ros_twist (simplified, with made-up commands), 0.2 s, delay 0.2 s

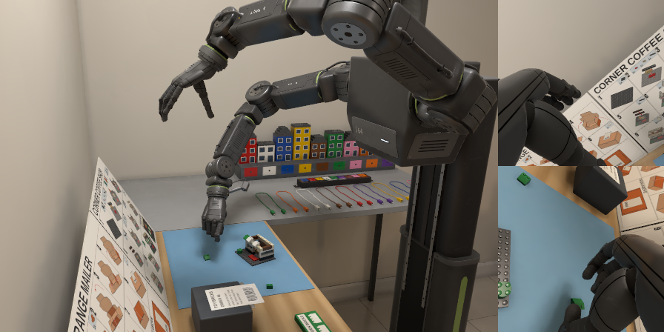R 463 -204 858, 0 -1 -100, 37 93 -1, 19, tips 14 17 90, 14 61 92, 6 36 62, -8 34 55, -18 34 49. L 569 -22 1250, 0 0 -100, -100 0 0, 81, tips 13 10 103, 18 -89 104, 3 -90 105, -11 -90 102, -24 -88 86. Base. Camera 697 898 1412, -27 -92 -29, -96 27 1

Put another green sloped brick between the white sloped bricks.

right_twist: {linear: {x: 0.076, y: 0.014, z: -0.080}, angular: {x: 0.02, y: 0.01, z: 0.89}}
right_gripper: {position: 0.019}
right_thumb: {thumb_x: 0.000, thumb_y: 0.000, thumb_z: 0.000}
right_index: {index_x: 0.000, index_y: 0.000, index_z: 0.000}
right_middle: {middle_x: 0.000, middle_y: 0.000, middle_z: 0.000}
right_ring: {ring_x: 0.000, ring_y: 0.000, ring_z: 0.000}
right_little: {little_x: 0.000, little_y: 0.000, little_z: 0.000}
left_twist: {linear: {x: 0.000, y: 0.000, z: 0.000}, angular: {x: 0.00, y: 0.00, z: 0.00}}
left_gripper: {position: 0.081}
left_thumb: {thumb_x: 0.000, thumb_y: 0.000, thumb_z: 0.000}
left_index: {index_x: 0.000, index_y: 0.000, index_z: 0.000}
left_middle: {middle_x: 0.000, middle_y: 0.000, middle_z: 0.000}
left_ring: {ring_x: 0.000, ring_y: 0.000, ring_z: 0.000}
left_little: {little_x: 0.000, little_y: 0.000, little_z: 0.000}
cmd_vel: {linear: {x: 0.000, y: 0.000}, angular: {z: 0.00}}
